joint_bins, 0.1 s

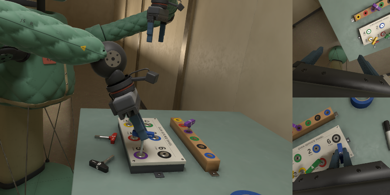R joints -50 122 45 112 92 -47 26, 804 -338 98, 45 20 -87, 41 -91 0, 12. L joints 119 36 -91 110 117 -97 75, 639 62 323, 0 0 -100, 0 -100 0, 110. Torso joints 507. Camera 1025 -849 361, -38 88 -28, 90 43 11

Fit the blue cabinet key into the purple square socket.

127 128 128 128 127 129 129 0 128 128 128 128 128 128 128 255 128
